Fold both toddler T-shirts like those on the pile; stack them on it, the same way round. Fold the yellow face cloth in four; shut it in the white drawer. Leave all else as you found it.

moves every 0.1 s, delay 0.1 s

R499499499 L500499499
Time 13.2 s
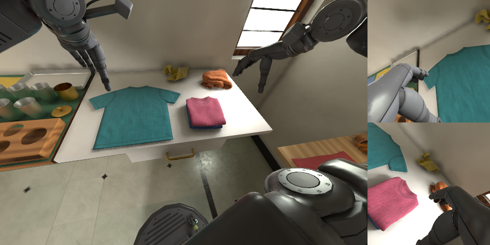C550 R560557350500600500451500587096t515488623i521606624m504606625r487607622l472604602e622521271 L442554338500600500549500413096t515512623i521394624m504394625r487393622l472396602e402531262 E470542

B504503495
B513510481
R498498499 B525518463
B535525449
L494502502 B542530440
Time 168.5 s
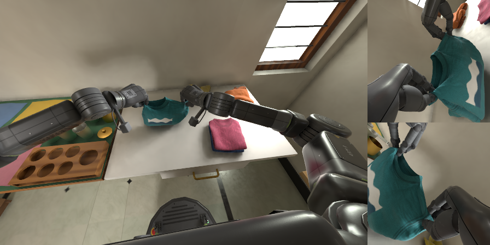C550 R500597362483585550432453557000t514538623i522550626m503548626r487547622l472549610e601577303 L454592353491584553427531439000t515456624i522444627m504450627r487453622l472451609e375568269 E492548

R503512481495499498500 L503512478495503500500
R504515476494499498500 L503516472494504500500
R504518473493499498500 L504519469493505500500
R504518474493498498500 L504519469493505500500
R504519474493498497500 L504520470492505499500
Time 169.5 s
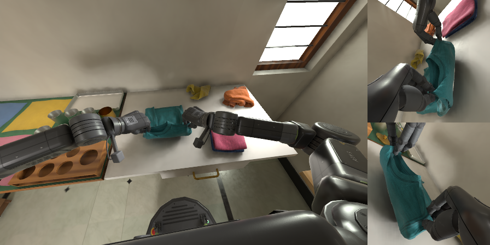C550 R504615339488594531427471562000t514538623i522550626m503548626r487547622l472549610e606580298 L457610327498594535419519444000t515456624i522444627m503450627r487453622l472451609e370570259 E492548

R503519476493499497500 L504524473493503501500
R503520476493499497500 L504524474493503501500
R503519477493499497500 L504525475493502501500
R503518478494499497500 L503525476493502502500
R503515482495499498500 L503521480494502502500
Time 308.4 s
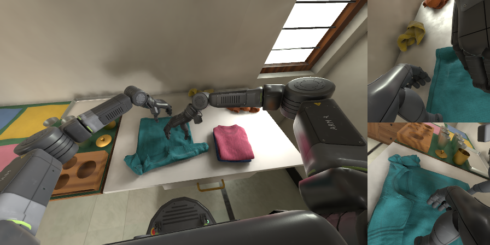C550 R491628334499597476400500507071t515504625i521589626m504590625r487590622l473592608e583555318 L470630368500600500427500432069t515495624i521411626m504411625r488410622l472408608e404580292 E492548

hold
L500499499
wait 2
R500498498 L500498498
hold
R500498498 L500498498
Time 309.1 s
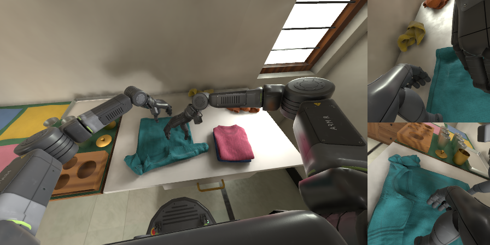C550 R491628333499597476400500507071t515504625i521589626m504590625r487590622l473592608e583555318 L470630368500600500427500432069t515495624i521411626m504411625r488410622l472408608e403580292 E492548

hold
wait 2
R499499499502499500500 L500499494
R499500498504498500500 L501500488
R498503497507498500500 L500503484
R497506497508498500500 L500506483
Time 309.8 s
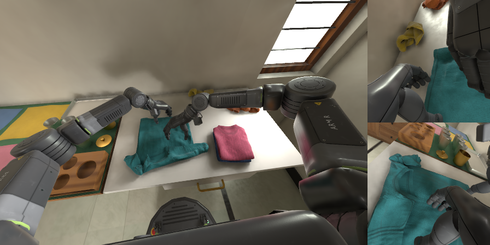C550 R490629333499598481400500505071t515504625i521589626m504590625r487590622l473592608e583554318 L470630365500600500427500432069t515495624i521411626m504411625r488410622l472408608e401580290 E492548

R497509495507498500500 L500509487
R498511492505499500500 L501510493
R500507487 L500507500
R501502483e501493500 L500503505
R503499481e503490499 L499499508
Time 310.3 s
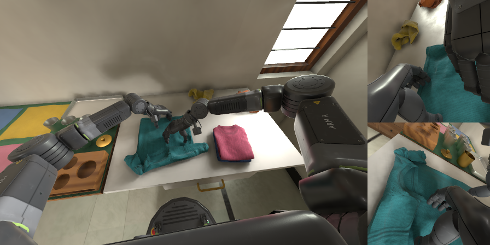C550 R490633329499599488400500504071t515504625i521589626m504590625r487590622l473592608e583553318 L470634363500600500427500432069t515495624i521411626m504411625r488410622l472408608e400583289 E492548

R503499480 L498499509
R503499480499500500500i500499500m500499500r500499500l500499500 L498499510
R502499480498500500500t500509500i500495500m500497500r500495500l500495501 L499500510
R503498480498500500500t501517499i500491500m500495499 L499499509
R503497480498500500500t501520499i500490500m500494500r500495500l500496500 L499499508
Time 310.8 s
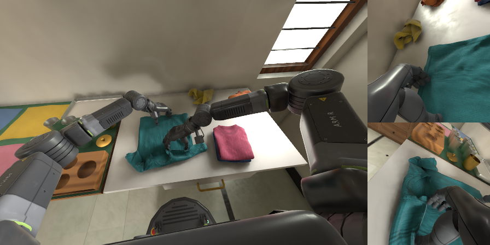C550 R491633320499599486400500504060t515511625i521585626m504587625r487586622l473587609e584550317 L470634368500600500427500432069t515495624i521411626m504411625r488410622l472408608e403582291 E492548

R503497480498500500500t501512499i500492500m500493500r500494500l500494500e501494499 L498499508
R503498481497500500500t500505499i500493499m500492500r500490500l500490500e499493500 L498500507m500499501
R502498481i500494500m500492500r500489500l500489500e499494500 L499500506
R502499481498500500500t499499500m500494500r500490500l500491500 L500500505
R503498480498499500500t499498500i500498500m500496500 L499499504
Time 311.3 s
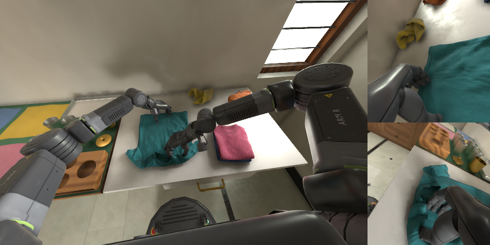C550 R492631310499598483400500504037t516523624i521574625m504576625r487573622l473574609e585546317 L469633371500600500427500432069t515496624i521411626m504411626r488410622l472408608e406582293 E492548

R504500480497499500500i500498500m500497500r500495499l500496500 L499500503m500498500
R504500480497500500500m500497500l500497500 L499500503
R503500481e504504498
R503499480498500500500r500498500l500498500e508508497 L500500501m499498500
R503499480498500500500t500500501 L500500500
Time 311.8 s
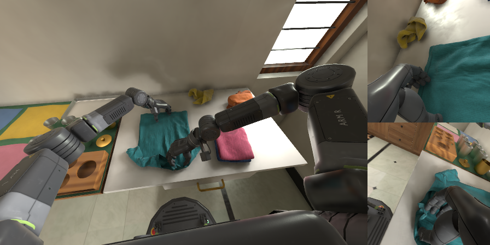C550 R494632301499598479400500503036t515521624i521572625m504572625r487568621l473570609e587548316 L469634373500600500427500432070t515495624i521411626m504410625r488410622l472408608e407582293 E492548

R504500478497500500500
R504500478l500499500
R504500480498500500500t500495500i500506500m500506500r500511500l500511500
R504499484498500500500t500489500i500512500m500512500r500517500l500515500 L500499499
R503497490t500484500i500516500m500516500r501516501l500520499 L500497499
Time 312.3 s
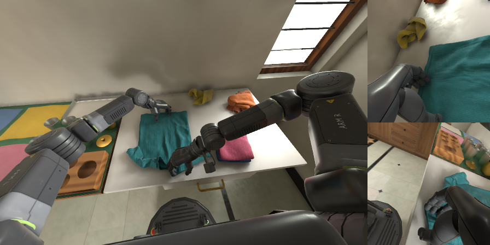C550 R496632291499597475400500503045t515517624i521577625m504577625r487576622l472578610e589550315 L469634373500600500427500432070t515495624i521411626m504410625r488410622l472408608e407582294 E492548

R504494495i500512500r500514500 L500494499
R505489498i500507500 L499489499
R507484499 L499484499m500501500
R508480499l500501500 L499480498
R509478499e511483492 L499478498
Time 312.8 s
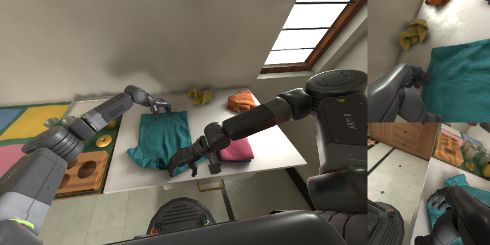C550 R499627290499597474400500503070t515505624i521589626m504589625r487590622l472591608e593546313 L468629373500600500427500432070t515495624i521411626m504410625r488410622l472408608e406579294 E492548

R508480499e509483493 L499480498
R506483499 L499484498e496491502
R503490499
hold
L500501498
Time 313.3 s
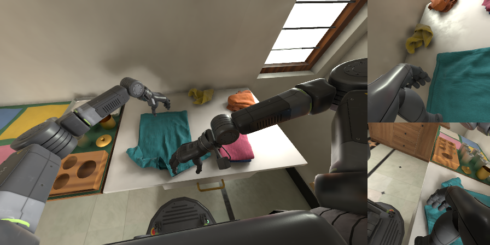C550 R502620290499597474400500503070t515504624i521589626m504589625r487590622l472591608e597540310 L468622373500600500427500432070t515495624i521411626m504410625r488410622l472408608e404576294 E492548

hold
hold
hold
R499499500 L494495494t500497500i500502500m500503500r500502500l500503501
R499499502501500500500 L487493488500501499500t500491500i500508500m500508500r500508500l500508501
R498499503502500500500 L478490479501502499500t500488500i500511500m500512500r500511500l500511501
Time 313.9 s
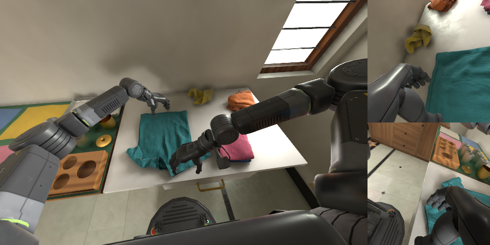C550 R502620290499597475400500503070t515504624i521589626m504589625r487590622l472591608e596540310 L466621370500600500427500432064t515493624i521413626m504413625r488413622l472412609e401576292 E492548

R497499504503500500500 L473489473501503499500t500488500i500511500m500512500r500511500l500511500
R497499504504500500500 L471489469501503499500t501496500i500502500m500501500r500505500l500504499
R497499504504500500500 L472490469500504499500t501482497i500509499m500504499r500505500l500503500
R498499504504500499500 L474492468500504499500t500499500i500503500m500503500
R498499504503500499500 L476495467500504499500t500492499i500507499m500505499l500502500
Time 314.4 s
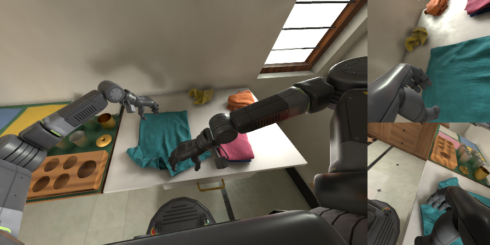C550 R501620293499598480400500503070t515504624i521589626m504589625r487590622l472591608e595539311 L453617356502600502423502437034t515474623i521426625m504424625r488424622l472422609e386575280 E492548

R498499504503500500500 L478497466500503499500t500506501i500499500m500502500
R498500505504500500500 L479499466501503499500
R498501505504500500500 L480500464501503499500t500505501e476494467
R498502504504500500500 L481501464500503499500
R498503504503500500500 L482503463500503499500
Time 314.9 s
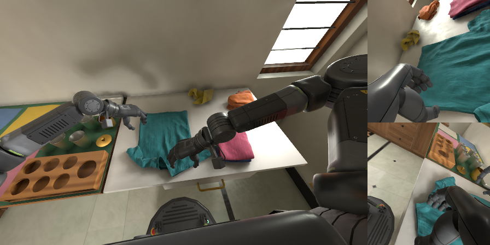C550 R499620296499599486400500503070t515504624i521589626m504589625r487590622l472591608e594539312 L442616339503600503420505441040t515481624i521426625m504426625r488425622l472423609e373573264 E492548

R498504505503500500500 L484505462500503499500
R498505506504500500500 L485506460500503499500
R499505505504500500500 L487507461500503499500
R499504503503500500500 L490507467500502499500
R499503502502500500500 L493506476500502499500
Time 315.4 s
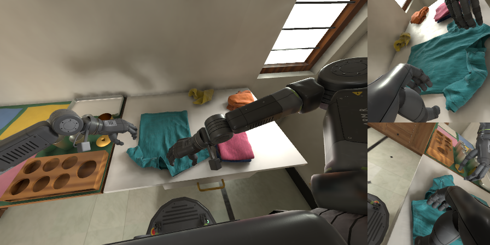C550 R498623299500600492400500503070t515504624i521589626m504589625r487590622l472591608e593541313 L435620321505600504417507445040t515481625i521426625m504426625r488425622l472423609e366570246 E492548

L497503487
R501500501
hold
hold
hold
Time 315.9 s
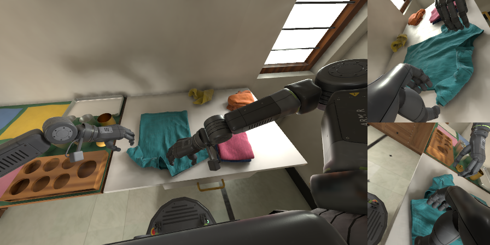C550 R498624300500600493400500503070t515504624i521589626m504589625r487590622l472591608e593542313 L434621318506600504416507446040t515481625i521426625m504426625r488425622l472423609e365569243 E492548

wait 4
L501499501500496500500
R501500500501500500500 L501499502500491501500
L502500502499486501500
L503500503499483501500
R501500499501500500500 L503500504499481500500
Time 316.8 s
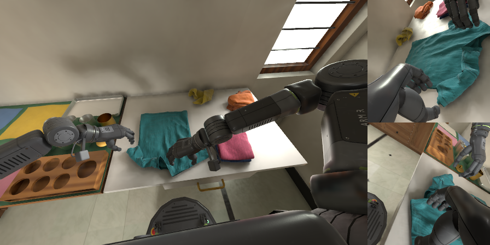C550 R498624300500600493400500503070t515504624i521589626m504589625r487590622l472591608e593542313 L434621319504600503427506432040t515481625i521426625m504426625r488425622l472423609e365569242 E492548

L503500504499480500500
R500501499 L503500503498480500500
R500501500501500500500 L503500503498480501500
R500501500 L504501503499480501500
R500501500 L504501503499480501500e504506510
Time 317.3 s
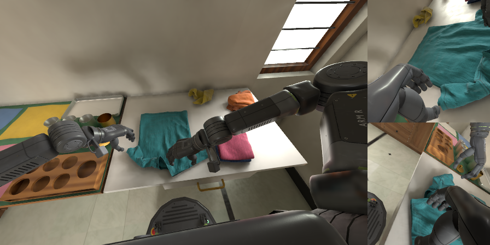C550 R498624300500600495400500503070t515504624i521589626m504589625r487590622l472591608e593543313 L435622321503600502454503411040t515481625i521426625m504426625r488425622l472423609e366572244 E492548

R500502500 L504502502499480500500
R500502500501500500500 L503502502499481501500
R500503500 L503503501499481501500
R500503500501500500500 L503502502499480501500
R500503500 L504503501499480500500
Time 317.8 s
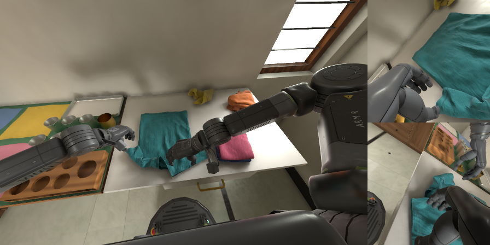C550 R498626300500600496400500503070t515504624i521589626m504589625r487590622l472591608e592545314 L436623322501600501486501401040t515481625i521426625m504426625r488425622l472423609e369577250 E492548

R500503500501500500500 L504503501499480500500
R500504500 L503504501498480501500
R499504500501500500500 L503504501498480501500
R499504500 L504505501499480501500
R500505500501500500500 L504507501499481501500
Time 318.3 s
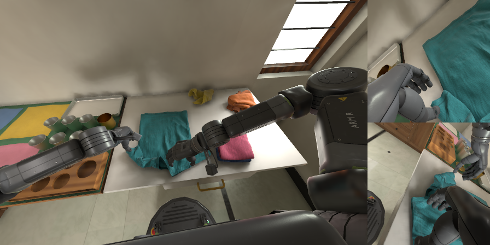C550 R497628300500600497400500503070t515504624i521589626m504589625r487590622l472591608e591547314 L438626323501600499522499402040t515481625i521426625m504426625r488425622l472423609e375584258 E492548

R500508501 L504511500499487501500
R500511500 L503515499499493500500e508507506
R499511500 L503517499500497500500
R499509499 L502515499
R500506499 L501510499
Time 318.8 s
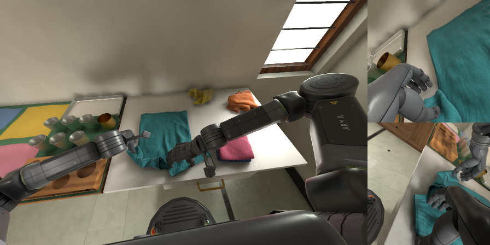C550 R497633301500600498400500503070t515504624i521589626m504589625r487590622l472591608e591552315 L439633323501600499535498406040t515481625i521426625m504426625r488425622l472423609e378589261 E492548

hold
L500501499
Rm499501500
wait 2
L501501497t501497500i500502500m500502500r500504500l500503500
Rm500500501 L502501495t500494500i500504500m500504500r500506500l500505500
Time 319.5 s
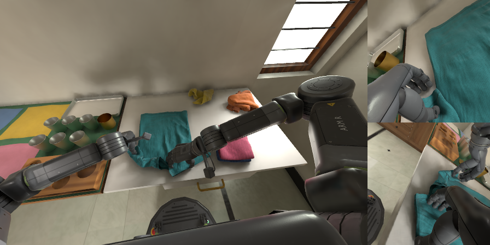C550 R497634301500600498400500503070t515504624i521589626m504589625r487590622l472591608e591553315 L439634323501600499534498406039t515480624i521426625m504426625r488426622l472424609e378589261 E492548

L502501495m500504500l500505500
L501501496t501496500i500504500m500504500r500506500l500505500
L501501497t501496500i500504500m500504500r500506500l500505500
L501501497i500504500m500504500r500506500l500505500
R500500500500500500500 L501501497t500497500i500504500m500504500r500506500l500505500
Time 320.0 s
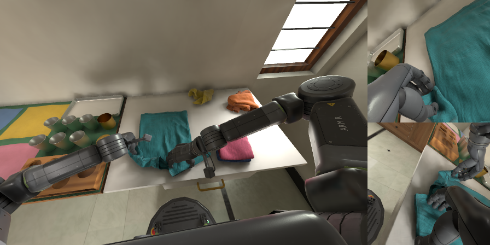C550 R497634301500600498400500503070t515504624i521589626m504589626r487590622l472591608e591553315 L440634321501600499534498406026t515473624i521432625m504432625r488436622l472432609e378590260 E492548

Rm501501500 L501501497t500496500i500504500m500504500r500506500l500505500
L501501497i500504500m500504500r500506499l500505500
L501501497t501496500i500504500m500504500r500506499l500505500
Rm500501500 L501501496t501496500i500504500m500504500r500506500l500505500
L501501496t501496500i500504500m500504500l500505500
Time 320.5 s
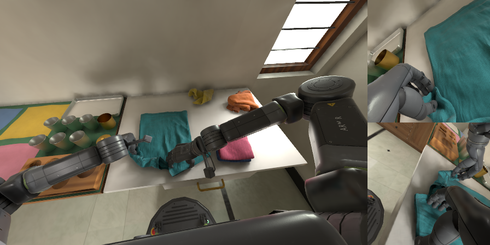C550 R497634301500600498400500503070t515504624i521589626m504589625r487590622l472591608e591553315 L440634320501600499535499406015t514468624i521438625m504438625r488444621l472440609e378590260 E492548

L501501496t501496500i500505500m500505500r500505500l501505500
Lt500497500i500505500m500505500r500506500l501505500
Lt500497500i500505500m500505500r500506500l500505500
L500501499t500497500i500505500m500505500l500505500
Lt501496500i500506500m500505500l500505500
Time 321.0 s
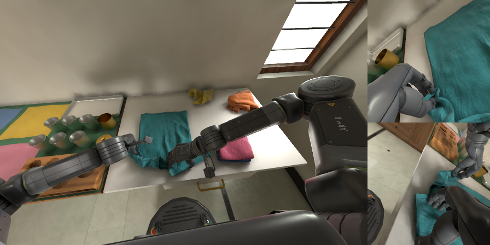C550 R497634301500600498400500503070t515504624i521589626m504589625r487590622l472591608e591553315 L441634319501600499534499406004t514464624i521444626m504445625r488452622l472447609e378590260 E492548

Lt501496500i500506500m500505500
Lt501495500i500507499m500505500
Lt501494500i500507498m500506500l500501500
Lt501489497i499508497m501504498
Lt504471488i498517493m501509495
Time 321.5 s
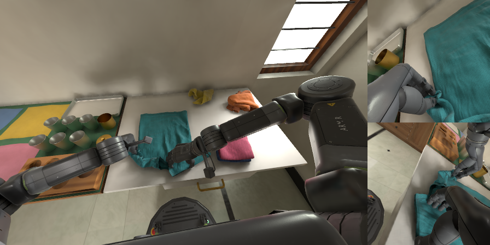C550 R497634301500600498400500503070t515504624i521589626m504589625r487590622l472591608e591553315 L441633319501600499534499406000t514463626i521449626m503450627r488453622l472451609e378590260 E492548

Lt506457476i497525487m502513492
Rm499501500 L499499498t507454473i496527486m501514492
L498494497
L497488496t508458474i496526486
L496483495500501500500t508458474m501516492
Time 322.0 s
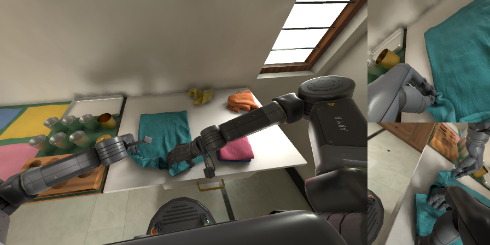C550 R497634301500600498400500503070t515504624i521589626m503590625r487590622l472591608e591553315 L440632318501600499535498406000t514459624i522450626m506449626r488453622l472451609e378589259 E492548

L496483494500506499500
L495487492500512499500
Rm501500500 L494490490500516498500t509458474i496526486
L493492489500517498500
L493493488500518498500t509461476m504517490
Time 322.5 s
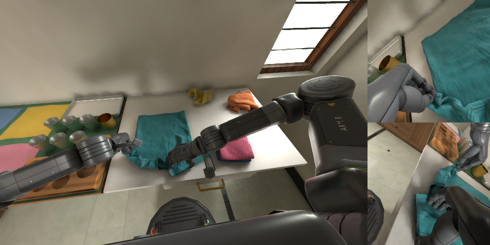C550 R497634301500600498400500503070t515504624i521589626m504590625r487590622l472591608e591553315 L437626314502600498515498401000t512454623i522451625m501448628r488453622l472451609e371582251 E492548

L493494487500518498500
L493495486500518498500m504518490
L493496485500518498500
L493497484500518498500
L493498484500518498500
